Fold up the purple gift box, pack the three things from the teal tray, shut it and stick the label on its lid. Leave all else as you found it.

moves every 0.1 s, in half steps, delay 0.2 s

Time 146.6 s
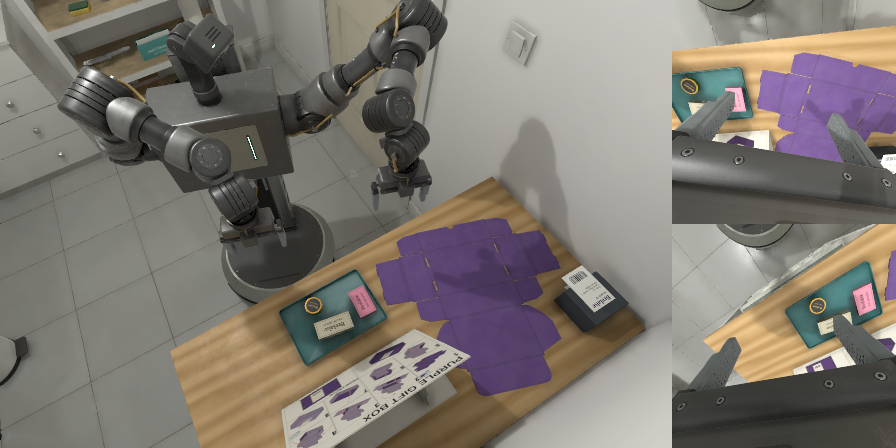C559 R442705359500600500598500518110e381618393 L528706389500600500598500518110e537625451

R500454500e500452500 L498454500e502454500
R500454500e500452500 L500452500e500454500
R500454500e500454498 L500456500e500454500
R500452500e500454500 L500452500e498452500
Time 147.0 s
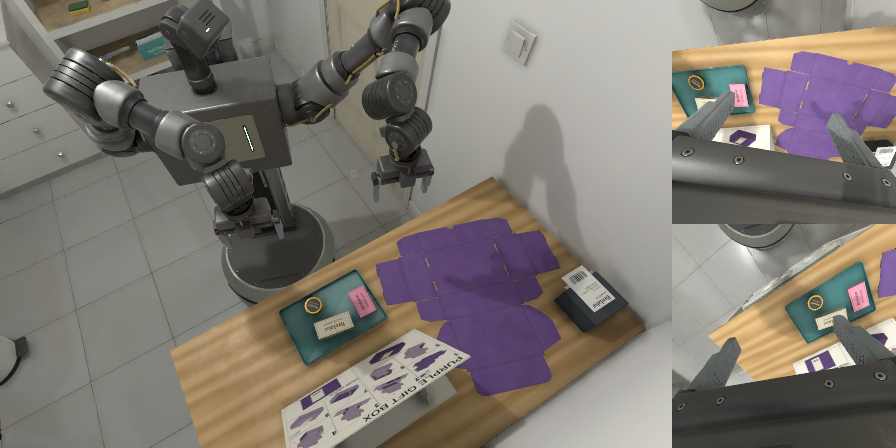C559 R441695359500600500598500518110e381609393 L528697389500600500598500518110e537616451

R500454500e500454500 L498454500e500454500
R498456500e500454500 L500456500e502456500
R498456500e500454498 L500456500e502456500
R500454500e500454498 L500454500e500454500
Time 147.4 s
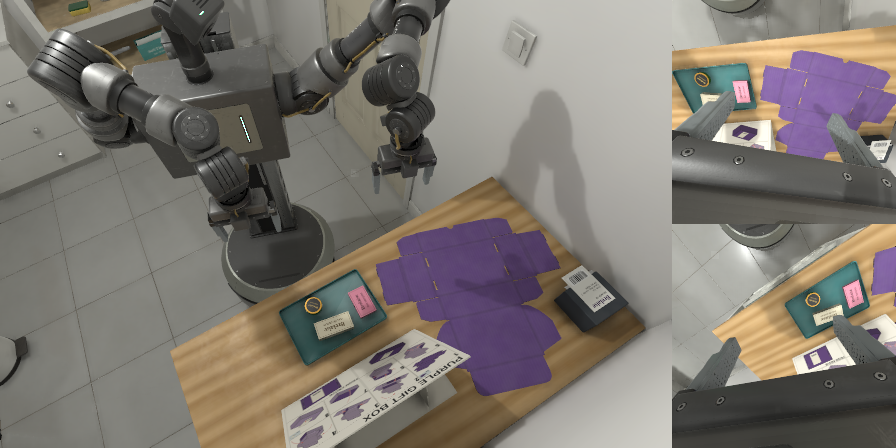C559 R442687359500600500598500518110e381600393 L528688389500600500598500518110e537607451

R500454500e500454500 L500452500e500454500
R500452500e500454502 L498452500e500454500
R498452500e500454502 L498452500e500454500
R500454500e500454500 L500454500e500454500
